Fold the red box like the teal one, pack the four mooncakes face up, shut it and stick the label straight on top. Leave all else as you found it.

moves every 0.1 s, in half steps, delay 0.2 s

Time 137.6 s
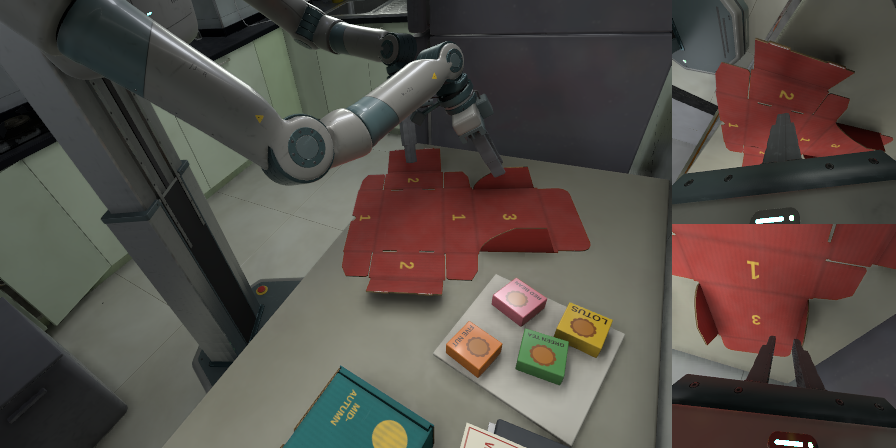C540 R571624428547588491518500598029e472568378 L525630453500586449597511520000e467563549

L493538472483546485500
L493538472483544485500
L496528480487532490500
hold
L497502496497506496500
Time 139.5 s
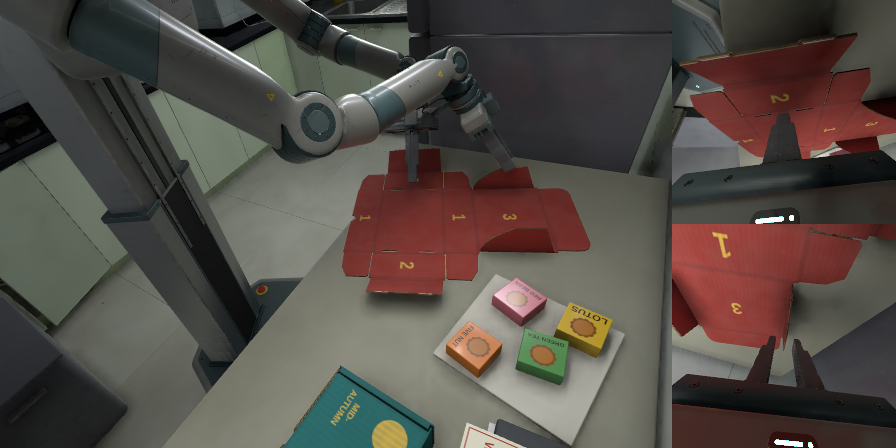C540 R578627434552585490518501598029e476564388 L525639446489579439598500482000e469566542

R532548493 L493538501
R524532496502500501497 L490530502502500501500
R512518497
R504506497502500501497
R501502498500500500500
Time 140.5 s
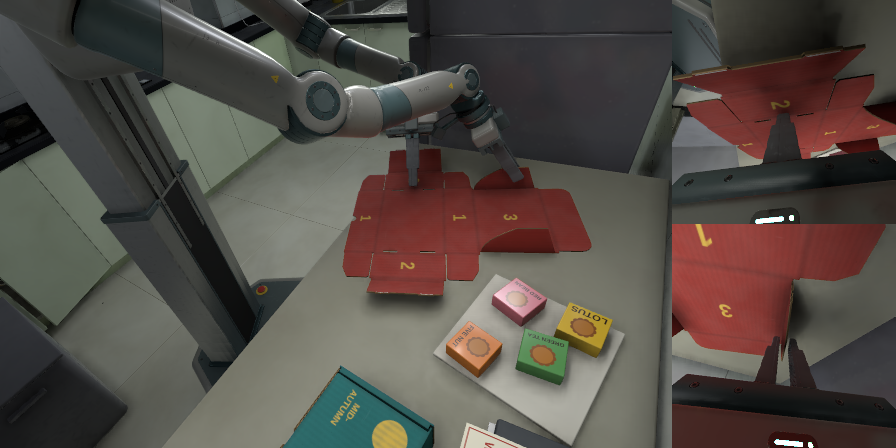C540 R583636433552585490518500598016e479559394 L525642446489577437598499482000e469567540

hold
R499498497500500500497
hold
R500498500500500500497
hold
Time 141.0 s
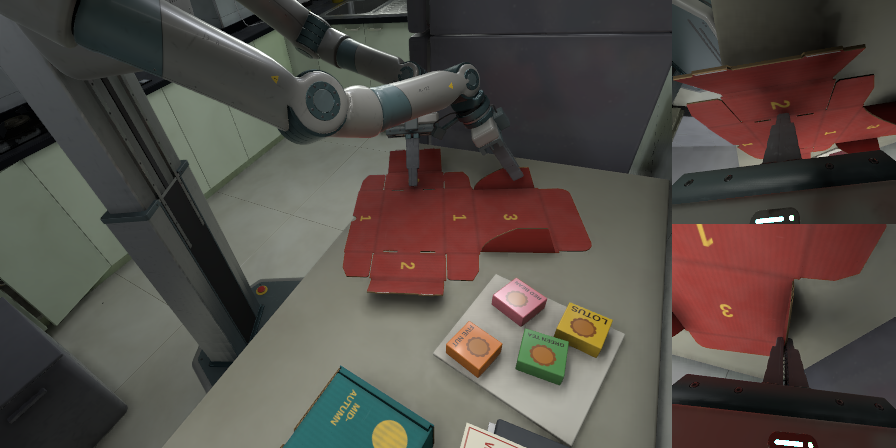C540 R583635433552585490519500598003e479559394 L525642446489577437598499482000e469567540

hold
R500494500501500498500
R493474501500500496500
R481448502500500491508
R464418507500500487500
R445400510499500484500e463544443
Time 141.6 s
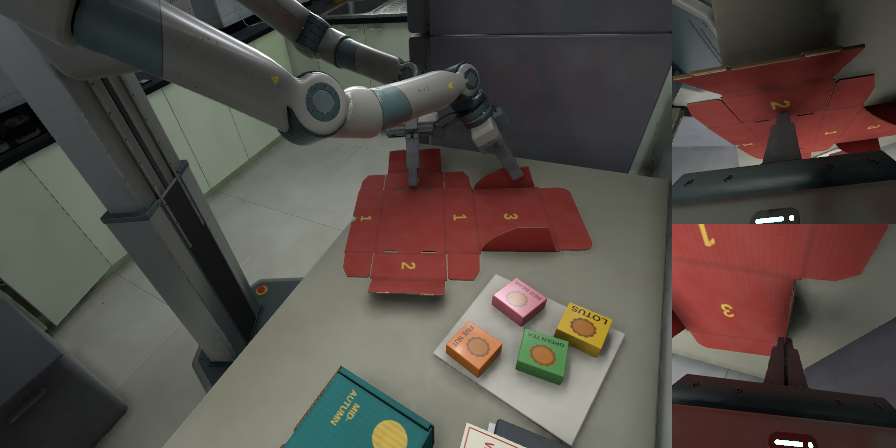C540 R583635433553584490518501598002e479559393 L525642446489577437598499482000e469567540

R423392513500502482508e457546445
R409394515498502481500
R395406517498502481500
R384420521498500481500
R374438523498502481500e435548478
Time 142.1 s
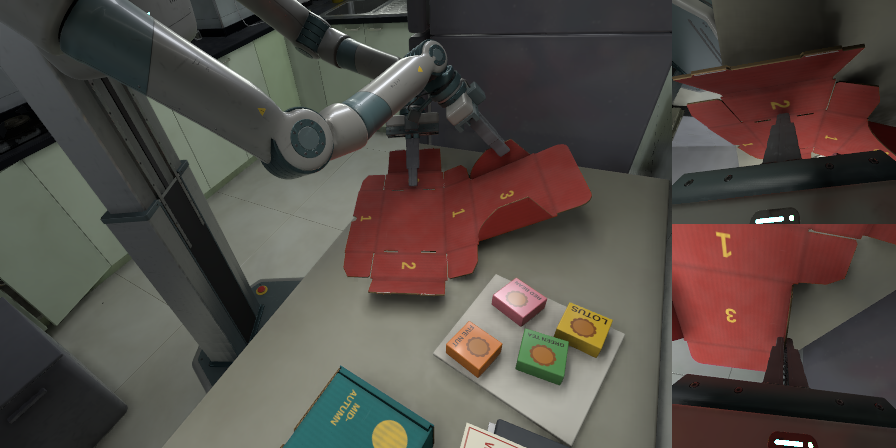C540 R573616435563577488518500598003e471569383 L525642446489577437598499482000e469567540

R367454524499502479500e431548483
R363474524499502479500
R360492525498500481500
R362514526498500481500e410548493
R365532525498500481500e409544493
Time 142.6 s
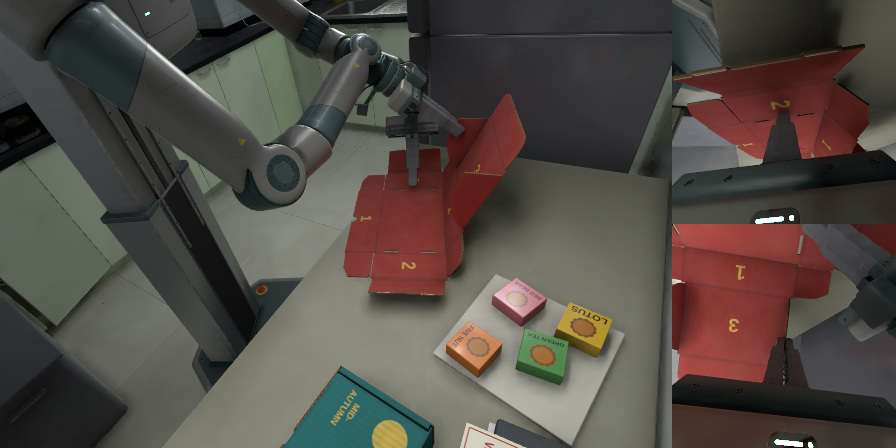C540 R551604439573567486518500598003e457579377 L525642446489577437598499482000e469567540

R369552525498500481500e409540493
R376568524498500481500e408538494
R386586522498498481500e410534495
R398600519498498481500e417528499
R414616515498498486500e427522501
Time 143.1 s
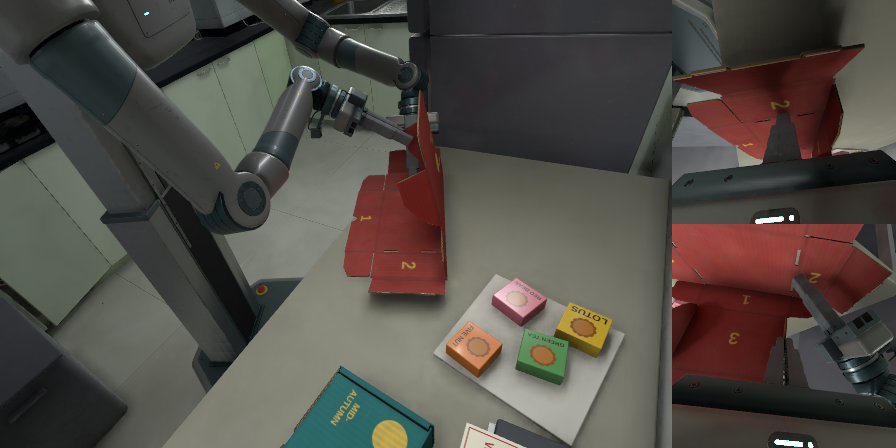C540 R525608444583554484519500598003e439588376 L525642446489577438598499482000e469567540

R428620513498498490500e441516508
R452592508498498495500
R476554504
hold
R500502500500498504500
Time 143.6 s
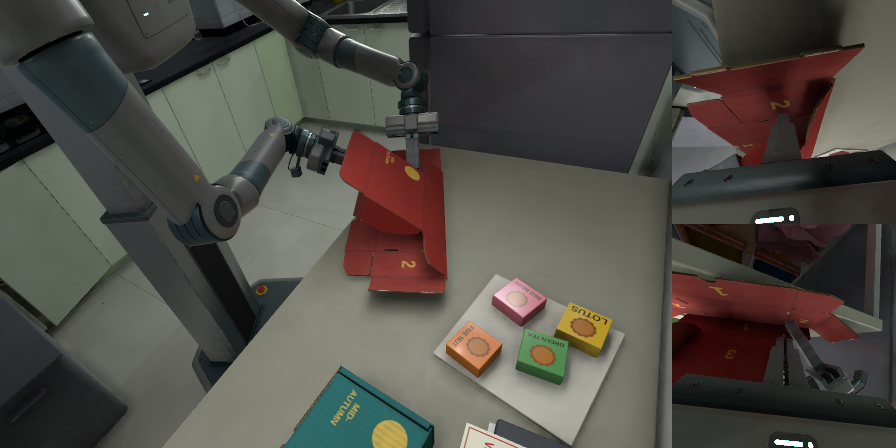C540 R505630448589542483519500598003e425592378 L525642446490577438598499482000e469567540

R515466496501498507500
R535428492502498510500
R561398489503500512500e552486489
R577390485502500514500e567480494
R594398484503500517500e580474498
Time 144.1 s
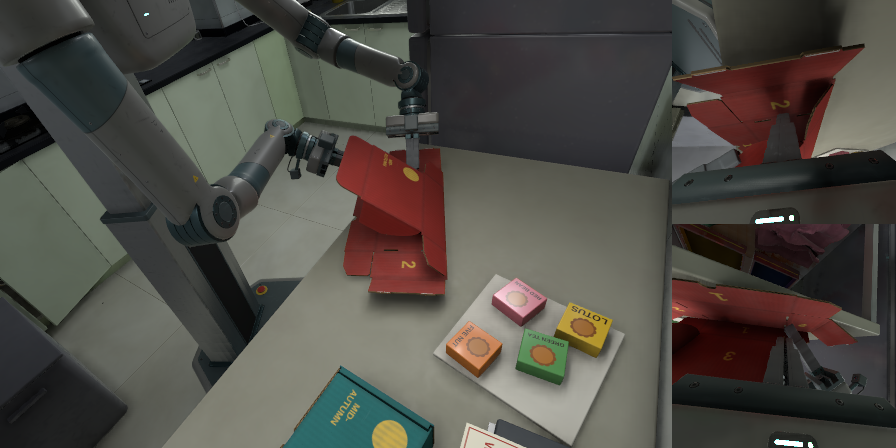C540 R506628447588545483519500598003e425592377 L525642446489577437598499482000e469567540

R604410480502498519500e586470500
R614426478505498518500e591466503
R621440477504498520500e593462504
R628458476505500518500e592458506
R625474479505500518521e585456507
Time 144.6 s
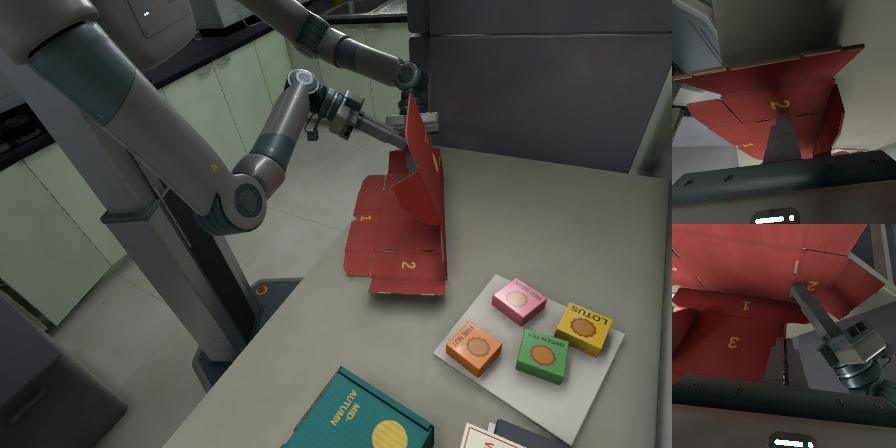C540 R524609444581556484519500598003e441587377 L525642446489577438598499482000e469567540

R592486483
hold
R516498494501498503500
R499498497
R478494501500500500500
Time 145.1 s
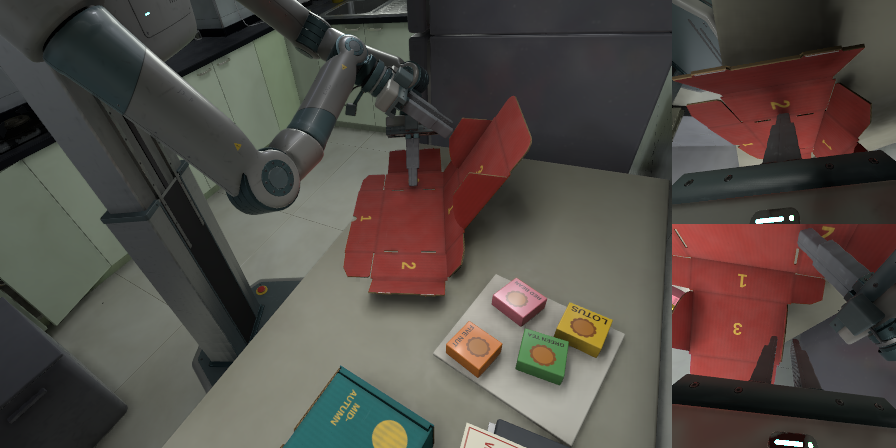C540 R546603440574566486519500598024e456580378 L525642446489577437598499482000e469567540

R455492506500498500500
R438490509495488506503
R433490511490474513500
R431498510485464517500
R431506512482460520500e504496462
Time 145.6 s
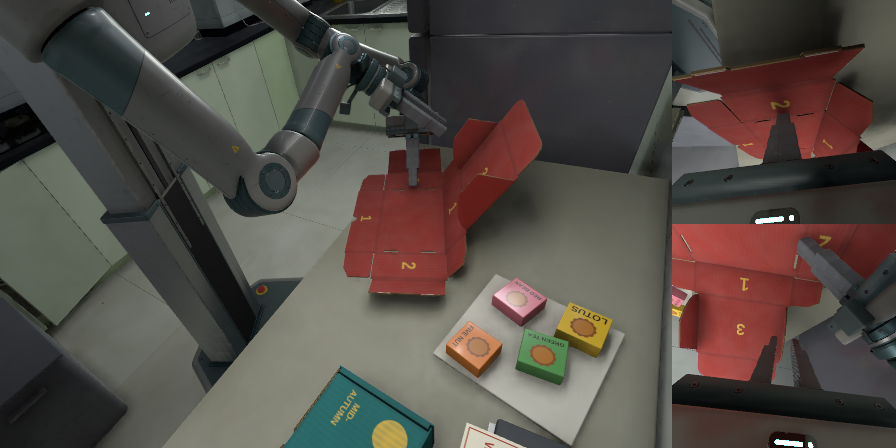C540 R541602441574566487517500599027e454581377 L525642446489577437598499482000e469567540

R431514510482458520500
R433518511481458522503
R433524511483458523500
R433526511483458523500
R433528511483458523500
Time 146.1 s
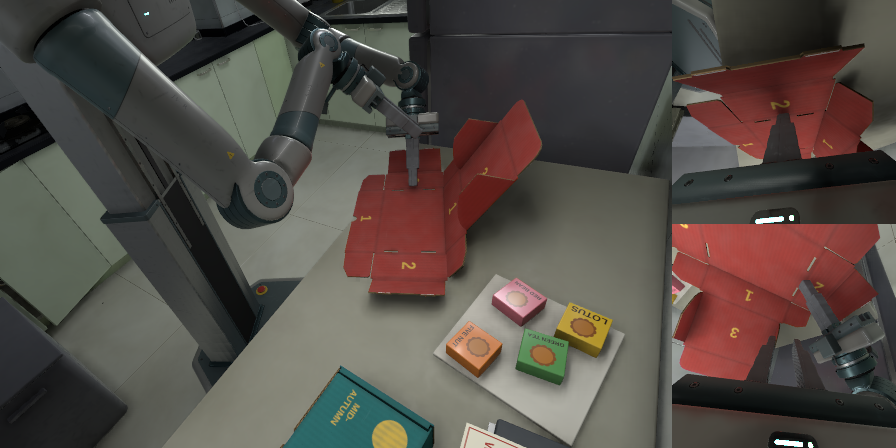C540 R527603444567575498489513599030e453581370 L525642446489577438598499482000e469567540

R436528510481458522503
R436530510481458522500e516490481
R436530510483458523500
R436530510483458523500
R436532510483458523500
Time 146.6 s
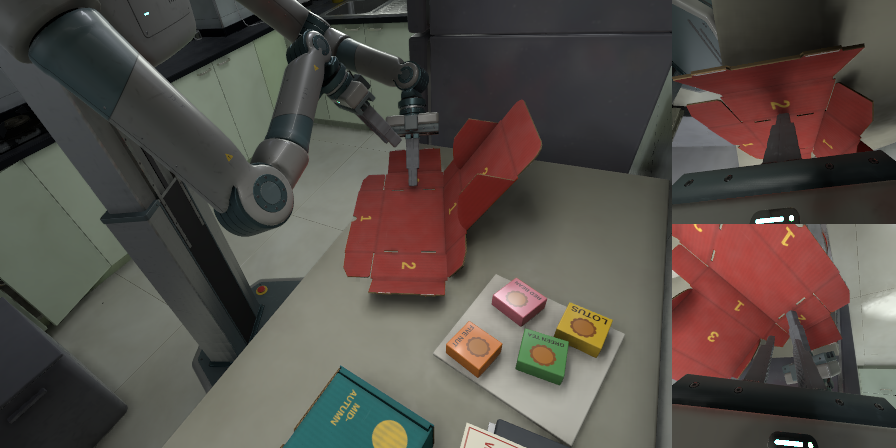C540 R513609446554584506458521588033e454580366 L525642446489577438598499482000e469567540

R438532511483458523500
R440536510483458523503
R445542510483458523500
R450550508483458523500
R460556506482458520500
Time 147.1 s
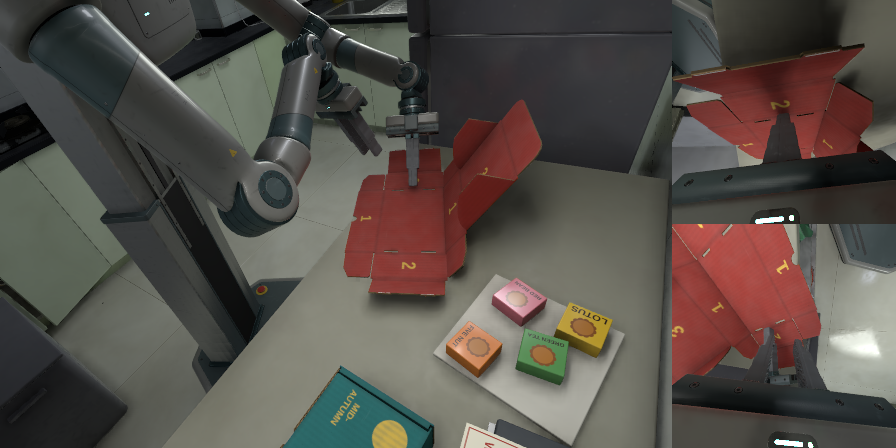C540 R501615448538592508431522569036e457578364 L525642446489577438598499482000e469567540

R470562503482458520503
R481566502484458521500
R491570500483458523500
R496570498483458523500
R498566499484460521500
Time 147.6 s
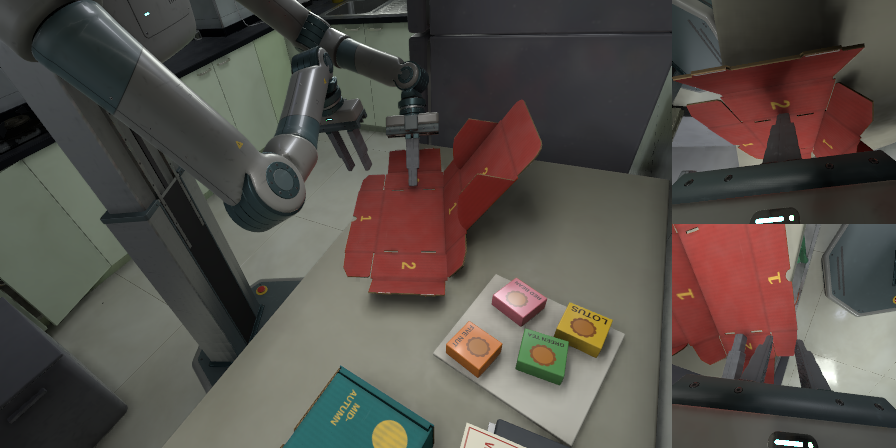C540 R493627450522597505411518543039e460576365 L525642446489577438598499482000e469567540

R498548499489472515500
R501526498494484508500
hold
hold
hold
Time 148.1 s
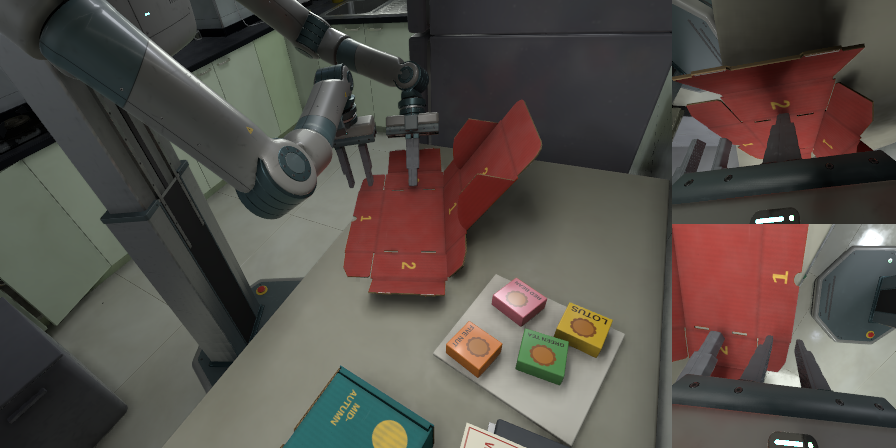C540 R492639450509600498402509519039e465573369 L525642446489577437598499482000e469567540

hold
hold
R500500500
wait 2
R504520497499500497500 L488534501
R505538494500498496500 L488538501
R507540494 L488540501506498501500
R510526493
R525512494
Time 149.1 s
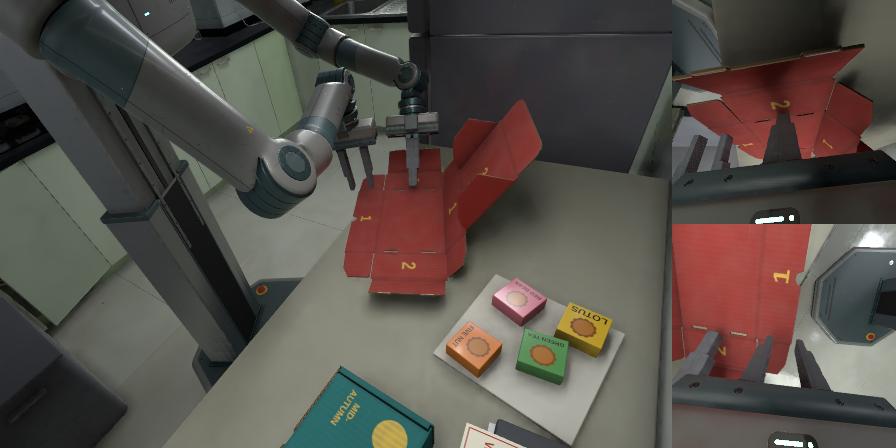C540 R493640450509600498402509518039e464574369 L525642446489577437598499482000e469567540

R536500493
R539482492502500505500
R535464492502500510500e532474497
R536448493
R534444494500502500500
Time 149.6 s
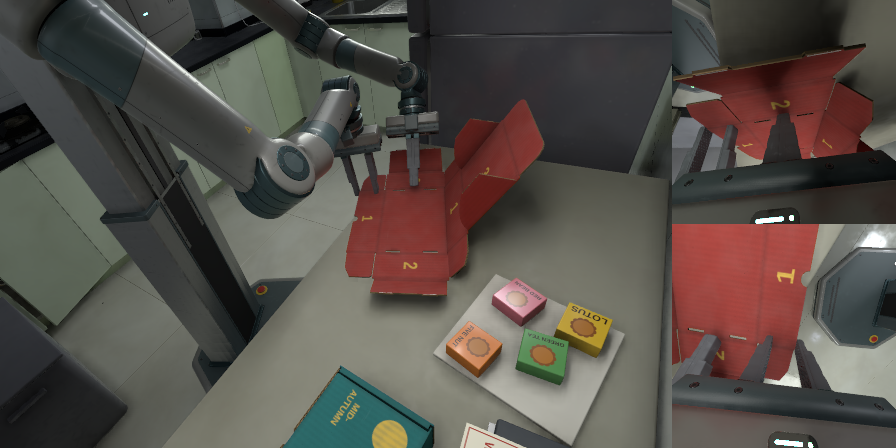C540 R495644449509600499402509517040e465573369 L526642446491577437599497483000e469567540

R507452499499502484500
R476468504495502469500
R456504508492500456500
R455532507492500452500
R475546502493500457500
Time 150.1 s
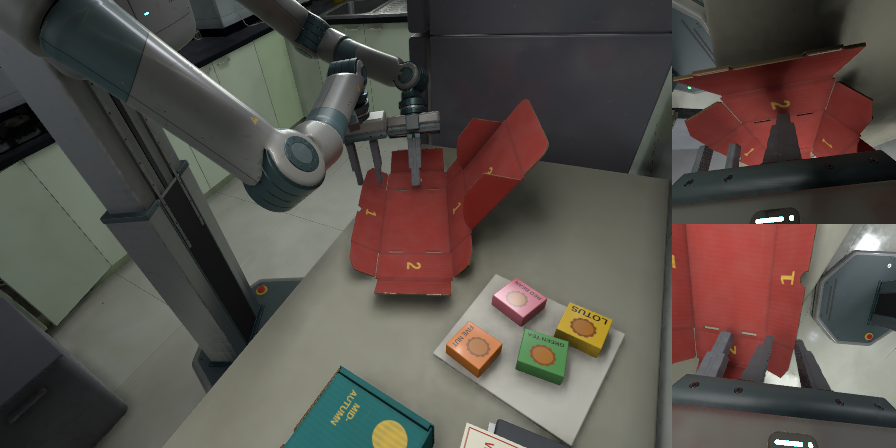C540 R498636448507600499402507517039e468570368 L527642446492577437599496484000e469567540

R500536500496500467500
R521516497498500481500
R533498496
R534476494
R535456492
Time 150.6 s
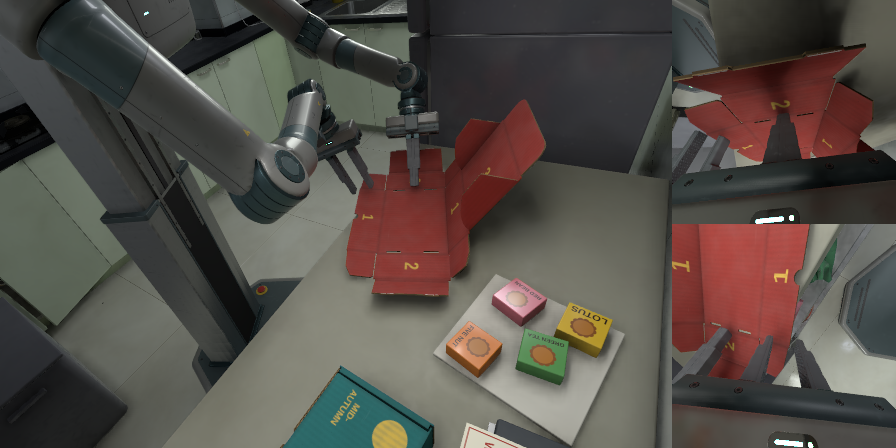C540 R493642449536593494408536516039e461576369 L526642446492577437599497483000e469567540

R546442482
R562440472
R582454461
R595472454498502495490e540464466
R593500453e533470467
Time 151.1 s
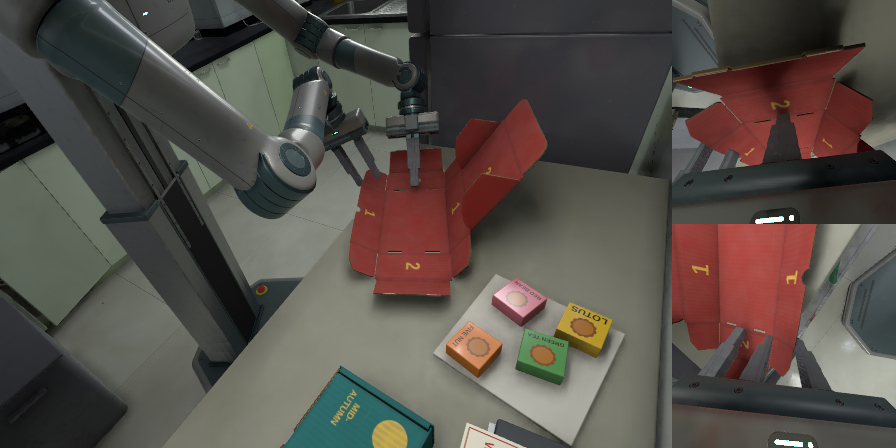C540 R499634448535594494408535516040e466572368 L526642445492577437599497484000e469567540

R582518457500500496494
R568540463499500497500
R553550472
R535542481
hold
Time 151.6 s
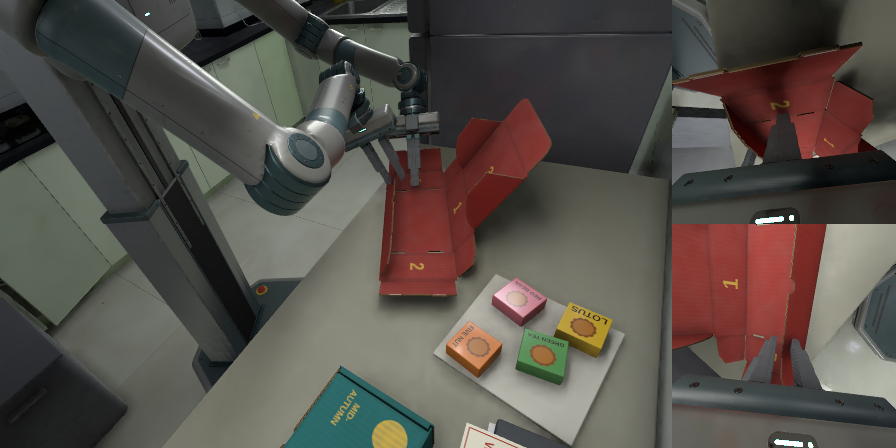C540 R515633441536593495408537516025e472567362 L526642445492577437599497484000e468568540

hold
R510516489
R495486491
R480454495
R459442498
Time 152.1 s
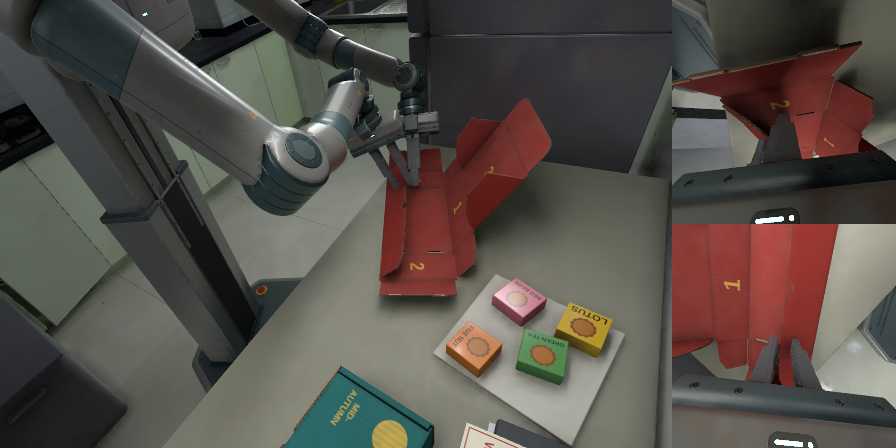C540 R518635440536593495408537516025e472567362 L526642445492577437599496484000e469568540

R440442505
R430456509
R427466506500500500496 L480534506
R431480472504498497500e477508459 L485508504
R436492433508496497497 L490484498509502504516
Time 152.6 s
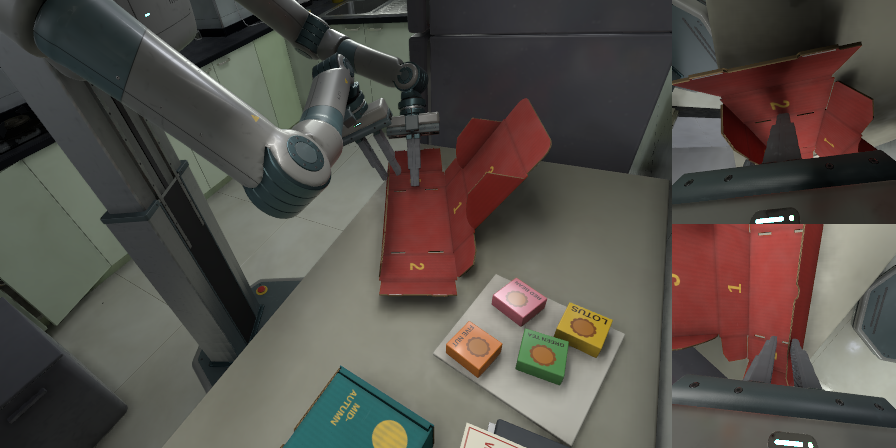C540 R511627440537593494409537516024e471567361 L526642445492577437599497484000e468568540

R441502400513494495500 L493478481514502502500
R441504386515494496496 L493478459521502499517
R437504384515494496500 L490486447526502497500
R439504385516494494486 L488494446529500496516
R441506386516492494500 L487502448529500494500
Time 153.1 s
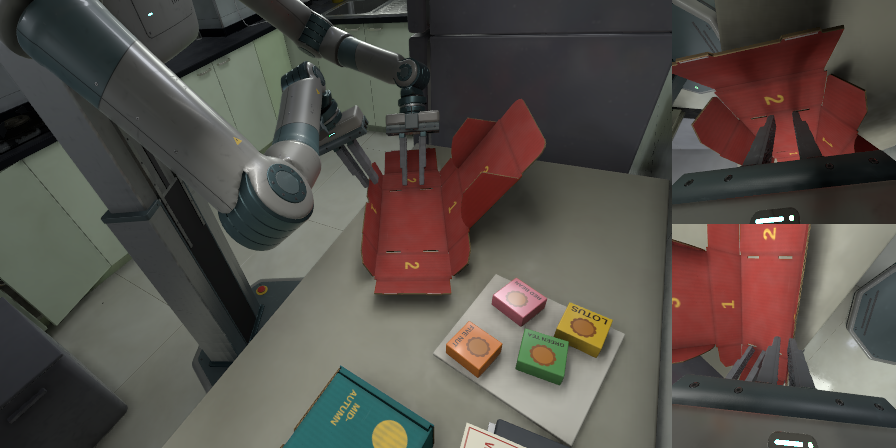C540 R499624431539592499409539516013e463568344 L525641445490580441599500483030e471566539

R442506387516492494500e414448349 L490502447529500494516
R445508386515492496500 L490504447529500494500
R449512388515494496500 L490502445529500496516
R466532394515494496500 L490502447527500495500
R486554403516492494500 L491502449527500495500
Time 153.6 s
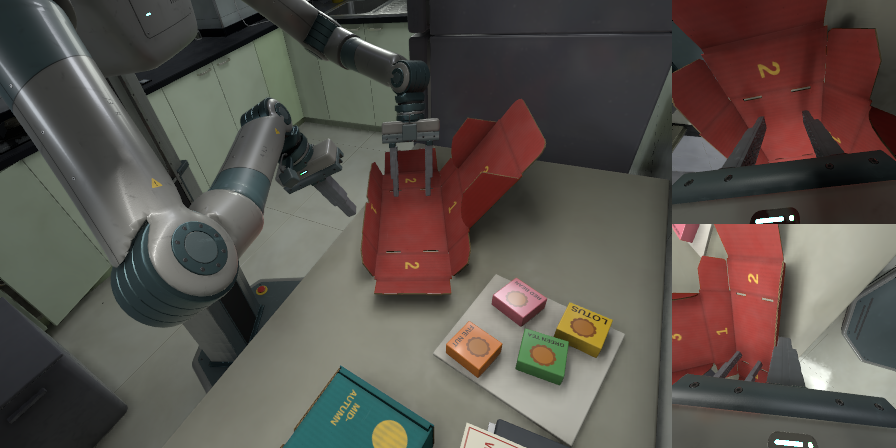C540 R486626405542590513410540516000e446561313 L523640433493591459598500482064e478566528

R512576417514492493500 L492512465520500496500
R525586432514492493500 L493526481
R525566456 L494538499
L490542507
L489534508
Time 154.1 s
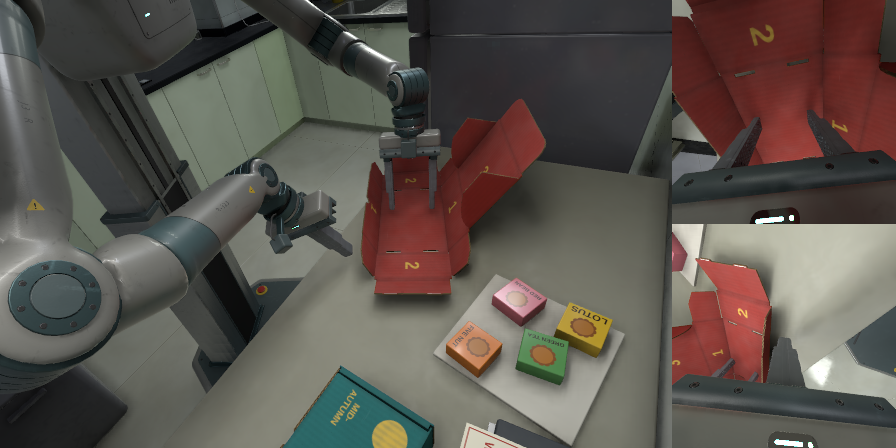C540 R484637386545586524411542516000e430549294 L521642423495597474598500482080e482566514

R500502500
hold
hold
hold
L489534508
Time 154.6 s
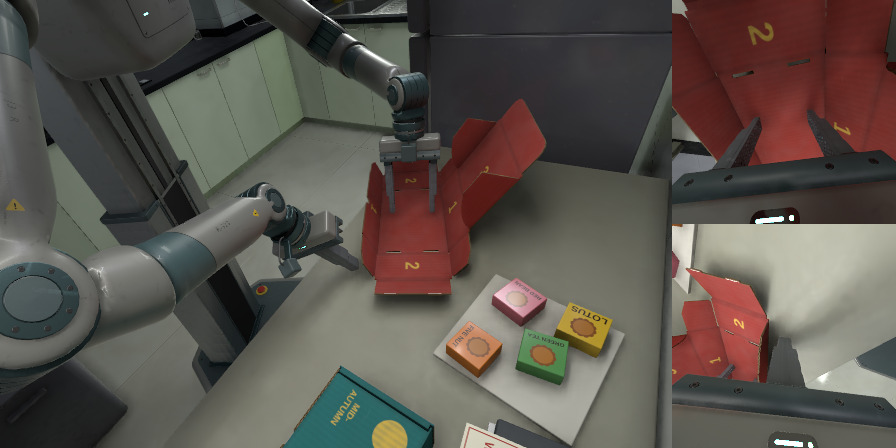C540 R486641383545585526411543516000e428548293 L521643423496596474598500482080e482567513

hold
R501498503
R502498505
hold
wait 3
R533486487502496505500
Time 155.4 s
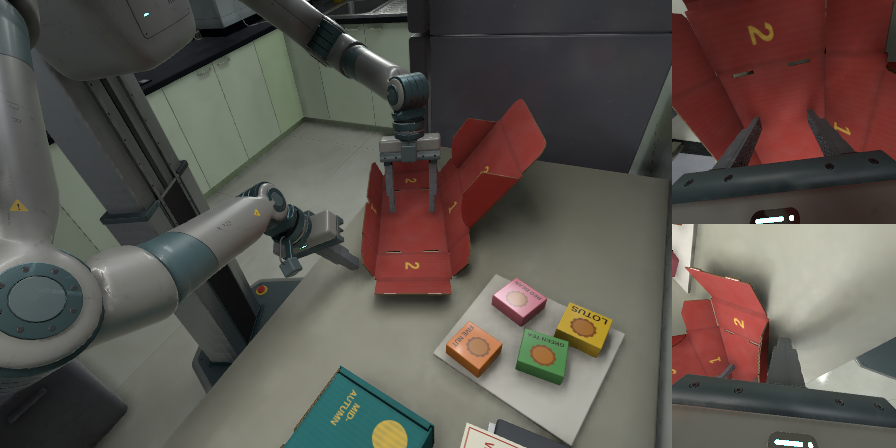C540 R486641383545585526411543516000e428549293 L521643423496596474598500482080e482567513

R566476473502490510500e556446484
R590466478500492515500e587436492
R591466498494496522500
R581468529487504527500
R571472551481506531500
R550480572474508532500
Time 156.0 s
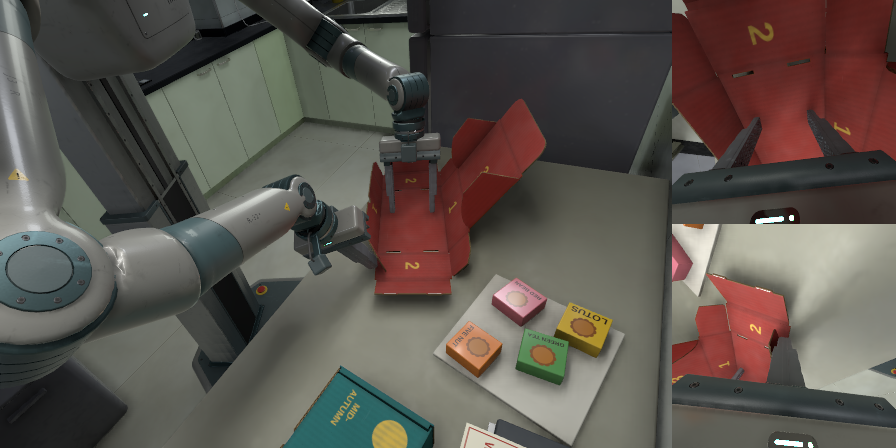C540 R495638380540587529408538512000e439541292 L521643423496597474598500482080e482567513

R534488584470508530500
R508496592470506526500
R484506590473506520500
R465514581479504512500
R452520566486502507500
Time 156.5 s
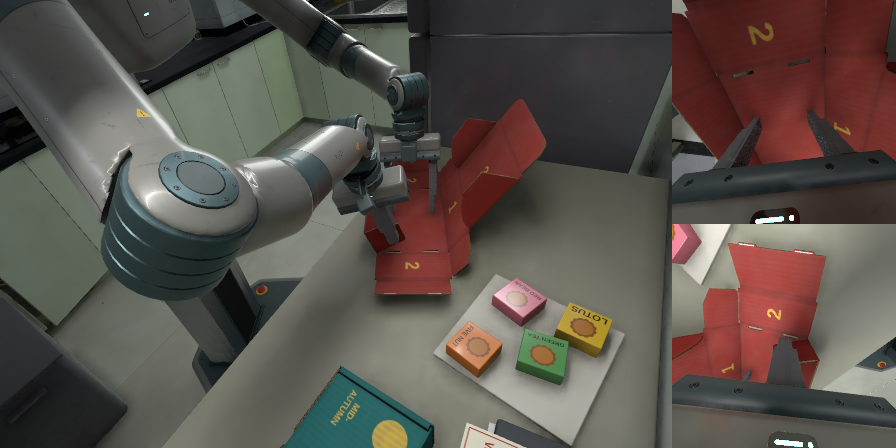C540 R508634393520597512403518513000e465542310 L521643423496597474598500482080e482567513

R461516541
R481508518499500502500
R519494478509500504500e497478472
R548484441518500508500
R558480404526502510500
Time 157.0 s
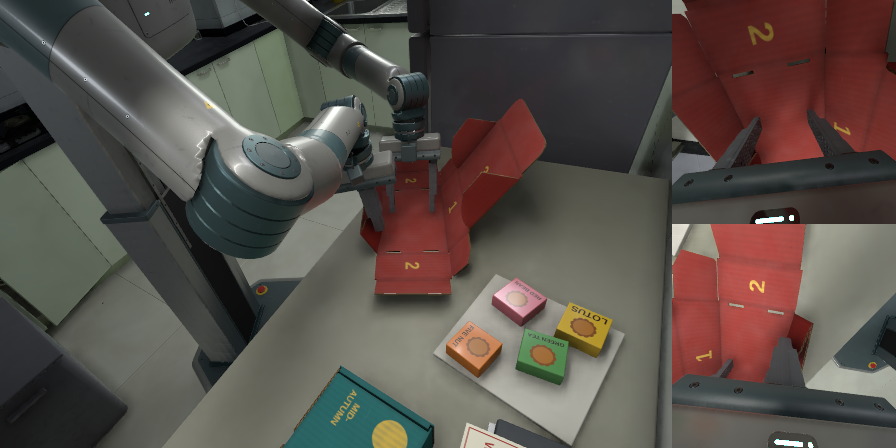C540 R501637405514599502402514512000e472548324 L521643423496596474598500482080e482567513

R552484385528502511500
R552492379531500510500
R561498383531500510500
R575502387531500510500
R585504394529502509500
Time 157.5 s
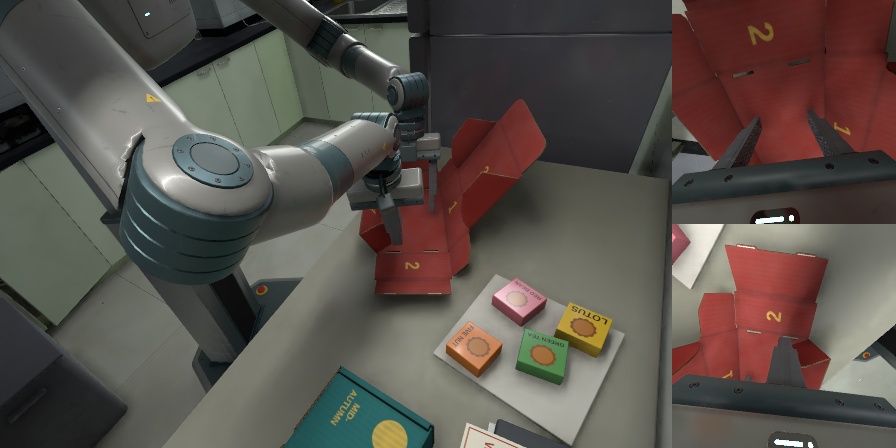C540 R510634387508598517401505514000e465538307 L521643423496596474598500482080e482567514

R597508411528500511500
R607512431528500511500
R611514457526500510500
R608516477525500507500
R589520508523500507500
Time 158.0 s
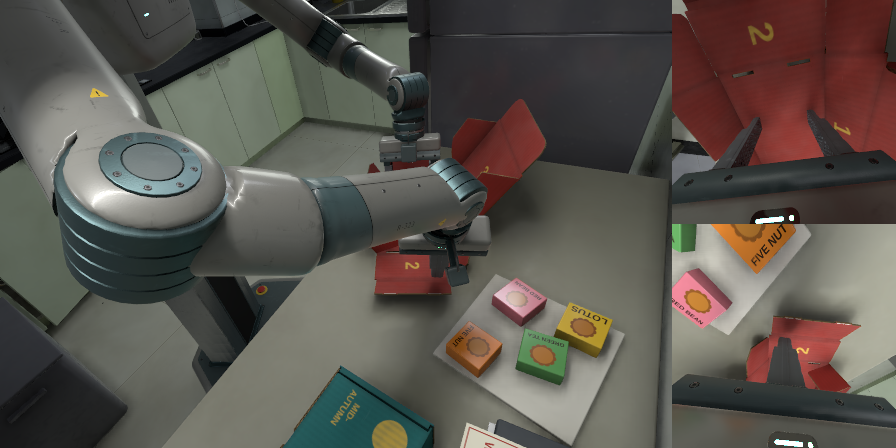C540 R527636367500593537401494515000e463534303 L521643423496597474598500482080e482567514

R558528551525500507500
R515524576522500506500e531536570
R471504566511500501500
R441480541496500494500
R428464526483498490500
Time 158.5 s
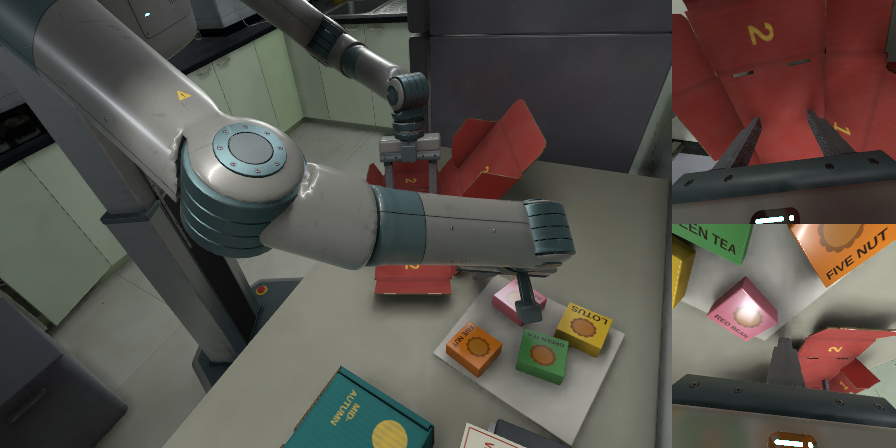C540 R544639367495585552402487513000e473543320 L521643423496597474598500482080e482567514

R430460531473498487500
R443460546465496486500
R457464559459498488500
R471472572457498489500
R484482576458500487500
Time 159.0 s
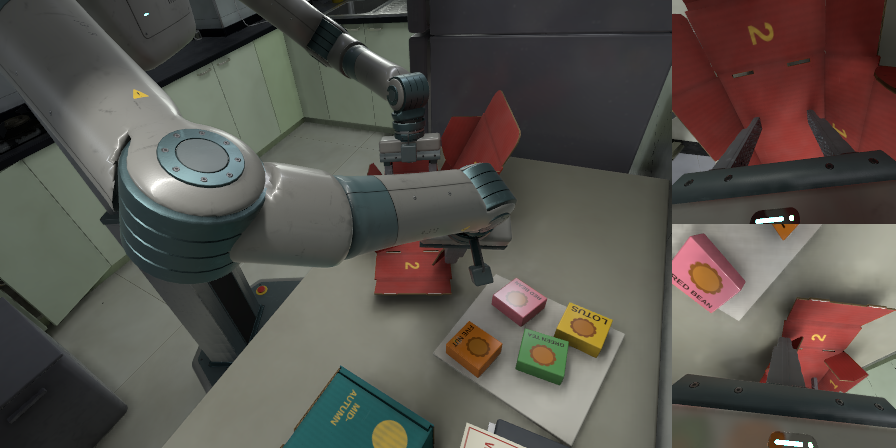C540 R533636376499589546401492513000e467536308 L521643423496597474598500482080e482567514

R503492579457502482500
R519504577460504477500
R535514572465504470500
R546524561471504469500
R551530546477504469500
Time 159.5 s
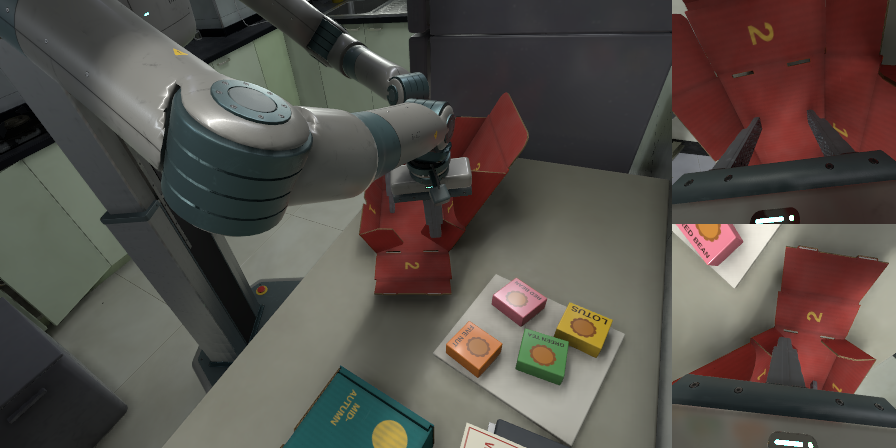C540 R529631391511598515401509513000e477533317 L521643423496596474598500482080e482567513

R547528531483504474500
R532518517491502482500
R503506512500500496500
R465494519513498510500e496494485
R435490529525496523500
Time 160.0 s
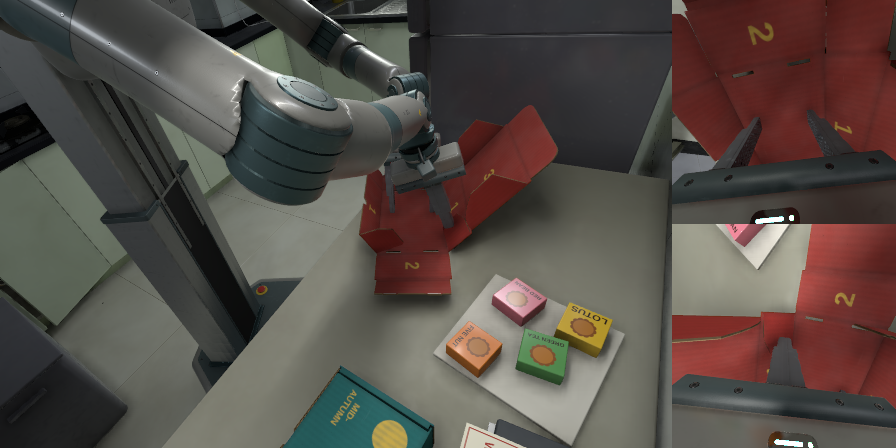C540 R538636400529596499405529512000e483539331 L521643423495596474598500482080e482567513

R420492538530496530500
R418506543533496533530
R425526551533496533500
R441538545528496529540 L490516513501500498500
R464536530519498520540 L487478523499500493500
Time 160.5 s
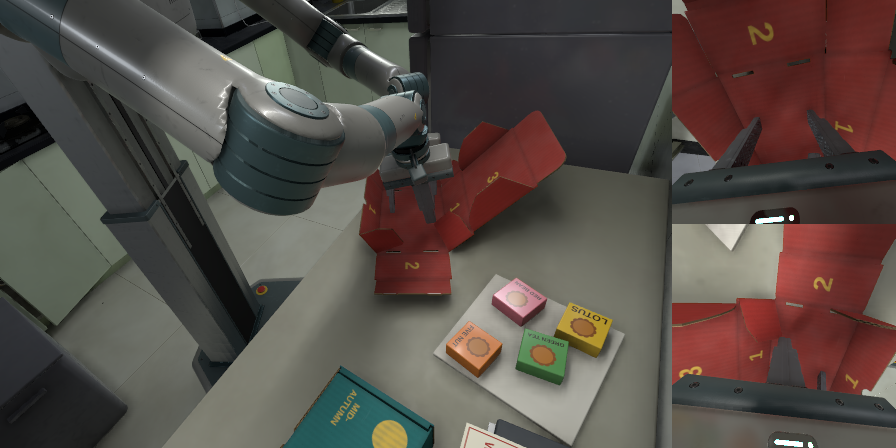C540 R527636406517598513402515514009e481539327 L521643423496596474598500482080e482567514

R482528516511498510531 L487438532496498485488e495486564
R493520506 L488398534493498481500
R495516502500500500500 L479382541492498479488
R494516499 L459400554493500481500
R487512490 L434430560493500481489
